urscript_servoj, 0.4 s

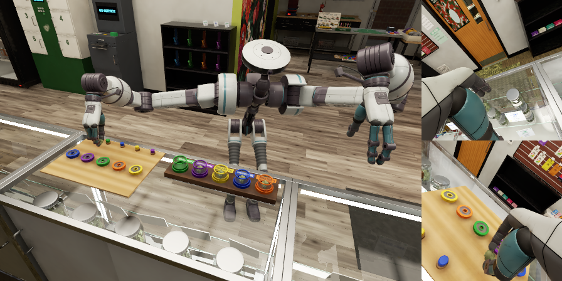R joints -1 75 73 95 84 -87 -7, 522 -774 68, 2 -1 -100, 100 -5 2, 12, tips 22 34 153, 24 77 154, 9 55 81. L joints 146 39 -73 87 76 -95 46, 832 172 265, 0 0 -100, -100 0 0, 119, tips 21 14 152, 30 -130 154, 6 -130 154. Torso joints 283. Base. Camera 1462 -301 678, -84 2 -54, 1 100 2
servoj([-0.0236, 1.3056, 1.2764, 1.6646, 1.4657, -1.5258, -0.1251]) # right
rq_move(230) # right
set_thumb([0.022, 0.034, 0.153]) # right
set_index([0.024, 0.077, 0.154]) # right
set_middle([0.009, 0.055, 0.081]) # right
servoj([2.5441, 0.6744, -1.2783, 1.5134, 1.3309, -1.6559, 0.7942]) # left
rq_move(0) # left
set_thumb([0.021, 0.014, 0.152]) # left
set_index([0.030, -0.130, 0.154]) # left
set_middle([0.006, -0.130, 0.154]) # left
set_torso([0.283])
set_base([0.000, 0.000, 0.0000])

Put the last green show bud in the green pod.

servoj([-0.0226, 1.3694, 1.2165, 1.8491, 1.4097, -1.5234, 0.2059]) # right
rq_move(255) # right
set_thumb([0.022, 0.039, 0.152]) # right
set_index([0.025, 0.072, 0.153]) # right
set_middle([0.009, 0.056, 0.081]) # right
servoj([2.5436, 0.6752, -1.2782, 1.5143, 1.3308, -1.6553, 0.7945]) # left
set_base([0.000, 0.000, 0.0001])
